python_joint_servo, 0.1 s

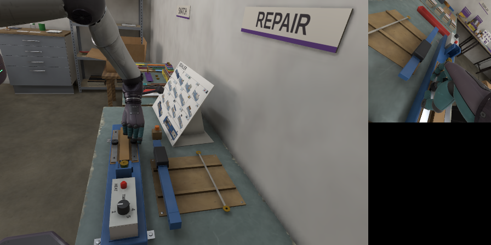R joints 5 82 44 80 96 -82 -19, 534 90 66, -1 0 -100, -1 -100 0, 16, tips 17 25 106, 17 68 107, 6 44 74, -10 40 66, -22 39 59. Torso joints 848. Base. Camera 496 -621 511, 25 86 -45, 97 -24 8
arm.servo_j([0.083, 1.429, 0.765, 1.403, 1.667, -1.423, -0.329])
arm.gripper.move(0.016)
arm.move_thumb(0.017, 0.025, 0.106)
arm.move_index(0.017, 0.068, 0.107)
arm.move_middle(0.006, 0.044, 0.074)
arm.move_ring(-0.010, 0.040, 0.066)
arm.move_little(-0.022, 0.039, 0.059)
torso.move(0.848)
base.move(0.000, 0.000, 0.000)

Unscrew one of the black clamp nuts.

arm.servo_j([0.126, 1.409, 0.749, 1.463, 1.650, -1.396, -0.313])
arm.move_thumb(0.017, 0.025, 0.107)
arm.move_little(-0.021, 0.039, 0.059)
